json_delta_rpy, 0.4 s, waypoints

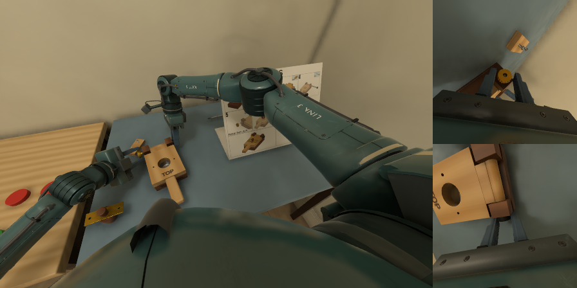R 534 10 45, -25 14 -96, 96 18 -22, 25. L 501 151 44, 74 -45 -50, 60 10 80, 35. Base. Head -18 48. Camera 104 -24 465, 64 -21 -74, -31 -95 0

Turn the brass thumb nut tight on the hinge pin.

{"right": {"position": {"x": 0.1, "y": -0.8, "z": -1.9}, "rotation": {"roll": 3.1, "pitch": -17.2, "yaw": -0.5}, "grip": 0.14}, "left": {"position": {"x": 6.7, "y": 3.6, "z": -2.0}, "rotation": {"roll": -8.3, "pitch": 39.1, "yaw": -1.9}}, "base": {"forward": -0.1, "left": -0.2, "turn_left": 0.0}, "head": {"pan": 0.1, "tilt": -0.1}}
